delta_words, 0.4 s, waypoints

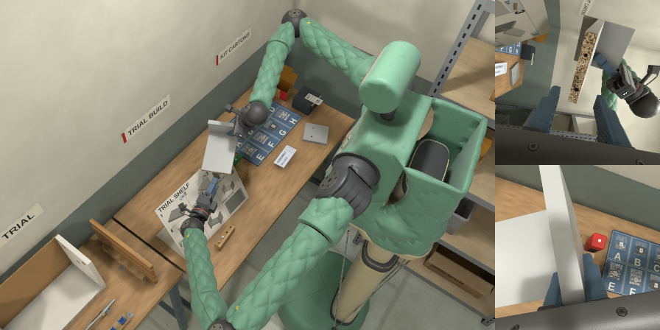R -19 1369 1168, -46 84 30, 15 -26 95, 16. L -75 1445 957, 37 -8 93, -2 -100 -8, 44. Base. Camera 2596, 3 81 59, 100 -4 0

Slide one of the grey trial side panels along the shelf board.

R right 1 up 2 near 1 tipaway 0 close 16 L right 5 down 1 near 39 tipnear 18 tipleft 2 close 6 B500500500
